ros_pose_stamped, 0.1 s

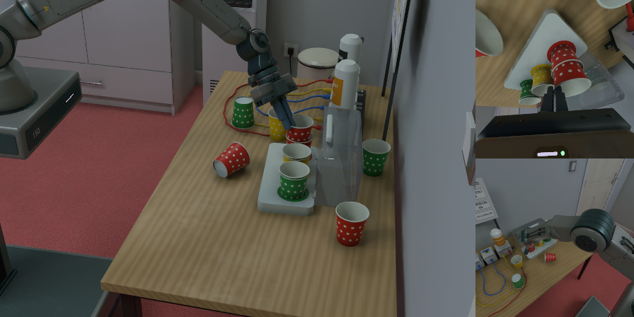R 776 124 133, 50 -35 -79, 69 72 12, 4. Base. Camera 857 -1207 856, -13 84 -53, 99 17 2
pose: {position: {x: 0.7761, y: 0.1240, z: 0.1331}, orientation: {x: 0.371, y: 0.871, z: -0.066, w: 0.316}}
gripper: {position: 0.0040}
base: {forward: 0.0000, left: 0.0000, turn_left: 0.000}

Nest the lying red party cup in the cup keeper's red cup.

pose: {position: {x: 0.7769, y: 0.1236, z: 0.1109}, orientation: {x: 0.371, y: 0.871, z: -0.066, w: 0.316}}
gripper: {position: 0.0000}
